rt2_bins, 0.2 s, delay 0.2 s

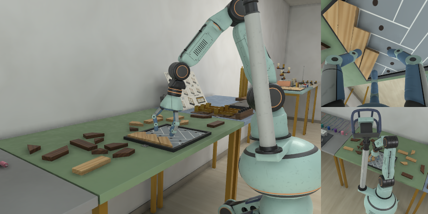R 275 273 852, 12 14 -98, -81 -56 -18, 69, tips 0 -42 147, 37 21 147, -37 21 147. Base. Camera -335 1126 1130, 59 -79 -17, -80 -61 2

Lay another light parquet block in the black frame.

0 158 95 128 120 137 80 130 128 128 128 128 128 128 128 128 128 128 128 128
